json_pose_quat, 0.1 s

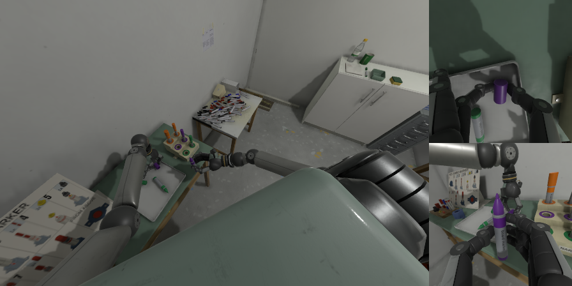R 474 -84 122, 40 90 -16, 90 -42 -9, 15, tips 0 -17 144, 23 15 146, 0 15 147, -23 16 146. L 621 118 21, -1 2 -100, 31 -95 -2, 17, tips 0 18 144, 23 -93 137, 0 -16 146, -23 -92 138. Base. Camera 120 -33 805, 52 -25 -82, -43 -90 0
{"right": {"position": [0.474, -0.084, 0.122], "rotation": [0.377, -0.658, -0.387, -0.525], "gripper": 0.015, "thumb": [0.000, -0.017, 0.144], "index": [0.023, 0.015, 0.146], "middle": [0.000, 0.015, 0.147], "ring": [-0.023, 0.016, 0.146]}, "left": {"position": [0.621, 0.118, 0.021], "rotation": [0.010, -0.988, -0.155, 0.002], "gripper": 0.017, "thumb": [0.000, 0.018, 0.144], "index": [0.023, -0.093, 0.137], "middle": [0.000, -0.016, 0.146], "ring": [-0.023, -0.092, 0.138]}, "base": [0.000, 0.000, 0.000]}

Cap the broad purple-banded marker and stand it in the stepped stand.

{"right": {"position": [0.472, -0.084, 0.122], "gripper": 0.000, "thumb": [0.000, 0.009, 0.131], "index": [0.023, 0.000, 0.139], "middle": [0.000, -0.001, 0.140], "ring": [-0.023, 0.000, 0.141]}, "left": {"position": [0.622, 0.118, 0.027], "gripper": 0.002, "thumb": [0.000, -0.008, 0.130], "index": [0.023, -0.089, 0.140], "middle": [0.000, 0.022, 0.121], "ring": [-0.023, -0.088, 0.140]}, "base": [0.000, 0.000, -0.001]}
